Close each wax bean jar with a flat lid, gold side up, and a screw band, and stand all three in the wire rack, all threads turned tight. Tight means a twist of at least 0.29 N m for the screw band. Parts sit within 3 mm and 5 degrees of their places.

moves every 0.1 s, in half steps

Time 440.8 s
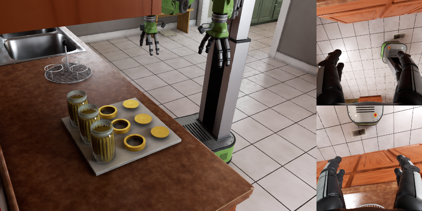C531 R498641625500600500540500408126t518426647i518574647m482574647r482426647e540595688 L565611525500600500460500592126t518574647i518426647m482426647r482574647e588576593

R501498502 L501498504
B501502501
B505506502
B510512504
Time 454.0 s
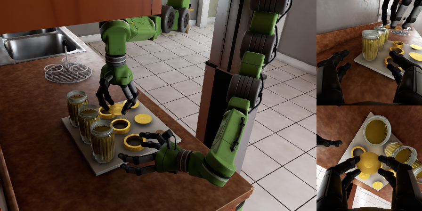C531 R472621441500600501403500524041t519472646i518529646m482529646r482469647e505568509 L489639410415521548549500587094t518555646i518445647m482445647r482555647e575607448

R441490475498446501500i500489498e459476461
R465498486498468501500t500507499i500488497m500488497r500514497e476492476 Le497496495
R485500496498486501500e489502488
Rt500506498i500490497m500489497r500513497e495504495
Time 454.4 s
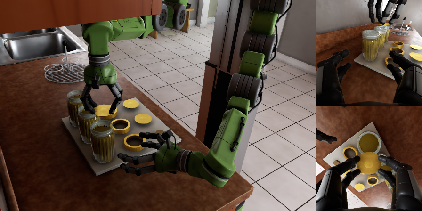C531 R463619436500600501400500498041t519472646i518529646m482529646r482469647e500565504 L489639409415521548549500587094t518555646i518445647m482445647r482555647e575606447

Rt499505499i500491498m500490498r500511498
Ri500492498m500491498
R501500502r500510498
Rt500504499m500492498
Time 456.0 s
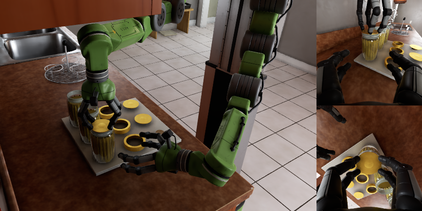C531 R463626425500600500400500497041t519472646i518529646m482530646r482469646e498562495 L489639410415521548549500587094t518555646i518445647m482445647r482555647e575606448

Rt500507498i500488497m500488497r500514497
hold
R501500504t500501500i500495499m500495499r500507499
R501498504t500489501i500508501m500508501r500494500
R501496504t500481501i500517501m500517501r500485500
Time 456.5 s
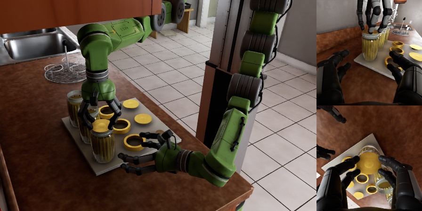C531 R463626425500600500400500497048t519467647i518531646m482532646r482468647e497562495 L489639410415521548549500587094t518555646i518445647m482445647r482555647e575606447

R501492504t500480500i500520500m500519500r500482500
R501484504t500489500i500513500m500513500r500486500
R502476509500502500500r500494500e497498503
R513472533500508500500e509520521
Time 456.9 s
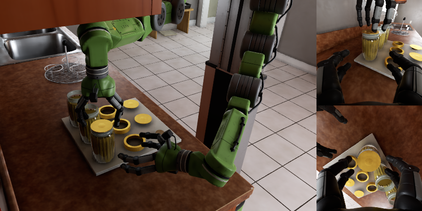C531 R463623426500600500400500498079t519452647i518547647m482548647r482452647e498562495 L489639409415521548549500587094t518555646i518445647m482445647r482555647e575606447

R526472562500514500500e522536548 Le497494495
R544490585500518500500
R560514594501518498500
R572550577
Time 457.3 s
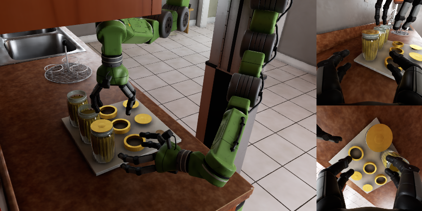C531 R473622442499600498400500509079t519452647i518548647m482548647r482452647e505573509 L489639410415521548549500587094t518555646i518445647m482445647r482555647e575606447

R576584547504500499500e545562548
R573610513504488499500e538556521
R562614488502480499500
R539584480501482498500
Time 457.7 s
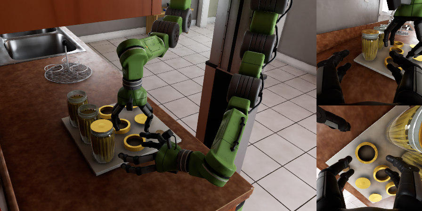C531 R487644443500600501400500500079t519452647i518548647m482548647r482452647e513585516 L490639410415521548549500587094t518555646i518445647m482445647r482555647e575607447

R517546484500488500500
R504516493498494499500
hold
R501498504
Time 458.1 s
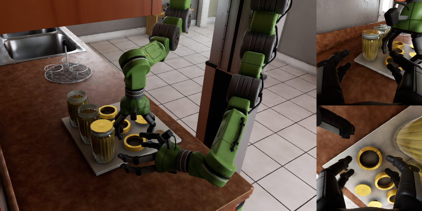C531 R488648441500600501400500496079t519452647i518548647m482548647r482452647e514587514 L489639410415521548549500587094t518555646i518445647m482445647r482555647e575607448

hold
hold
R500512500
R499526498
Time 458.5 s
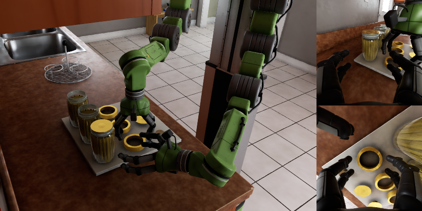C531 R488649441500600501400500496079t519452647i518548647m482548647r482452647e514587514 L489639410415521548549500587094t518555646i518445647m482445647r482555647e575607447

R498536499
R499534502
R501524504
hold
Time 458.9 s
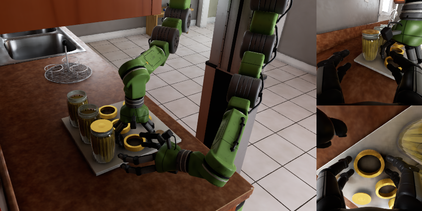C531 R488655441500600501400500497079t519452647i518548647m482548647r482452647e513590513 L489639410415521548549500587094t518555646i518445647m482445647r482555647e575607447

R501500502
hold
Rt500502500i500499500m500499500r500501500
Rt500507500i500493500m500493500r500507500
Rt500512500i500489500m500489500r500512500
Ri500489500m500489500r500512500
